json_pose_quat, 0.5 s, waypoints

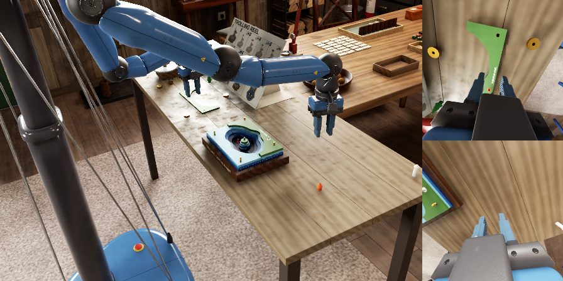R 678 -337 123, 0 0 -100, 95 -30 0, 29. L 487 292 58, 0 0 -100, -100 -4 0, 37. Base. Camera -68 -1200 830, 32 78 -54, 90 -43 -8
{"right": {"position": [0.678, -0.337, 0.123], "rotation": [0.002, -0.806, -0.592, 0.000], "gripper": 0.029}, "left": {"position": [0.487, 0.292, 0.058], "rotation": [0.000, 0.720, -0.694, -0.001], "gripper": 0.037}, "base": [0.000, 0.000, 0.000]}

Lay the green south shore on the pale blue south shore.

{"left": {"position": [0.487, 0.291, 0.014]}, "base": [0.000, 0.000, -0.001]}
